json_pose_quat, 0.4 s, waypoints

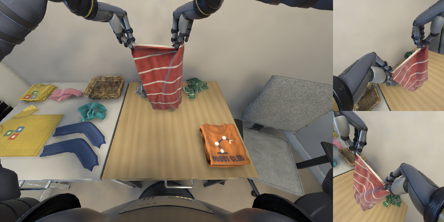R 577 -34 1227, 11 19 -98, 91 38 17, 0, tips 14 39 124, 21 51 126, 7 51 126, -13 47 122, -28 49 110. L 574 129 1228, 7 -31 -95, -93 32 -17, 0, tips 15 -41 125, 22 -50 126, 5 -46 125, -12 -47 122, -28 -49 109. Base. Head 0 52. Camera 125 0 1407, 61 0 -79, 0 -100 0
{"right": {"position": [0.577, -0.034, 1.227], "rotation": [0.009, -0.545, -0.831, -0.110], "gripper": 0.000, "thumb": [0.014, 0.039, 0.124], "index": [0.021, 0.051, 0.126], "middle": [0.007, 0.051, 0.126], "ring": [-0.013, 0.047, 0.122], "little": [-0.028, 0.049, 0.110]}, "left": {"position": [0.574, 0.129, 1.228], "rotation": [0.059, 0.564, -0.810, 0.147], "gripper": 0.000, "thumb": [0.015, -0.041, 0.125], "index": [0.022, -0.050, 0.126], "middle": [0.005, -0.046, 0.125], "ring": [-0.012, -0.047, 0.122], "little": [-0.028, -0.049, 0.109]}, "base": [0.000, 0.000, 0.000], "head": [0.001, 0.909]}

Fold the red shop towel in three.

{"right": {"thumb": [0.020, 0.077, 0.103], "index": [0.019, 0.029, 0.115], "middle": [0.005, 0.038, 0.119]}, "left": {"position": [0.574, 0.129, 1.227], "thumb": [0.020, -0.079, 0.103], "index": [0.019, -0.029, 0.115], "middle": [0.005, -0.037, 0.119], "ring": [-0.012, -0.048, 0.122]}, "head": [-0.001, 0.908]}
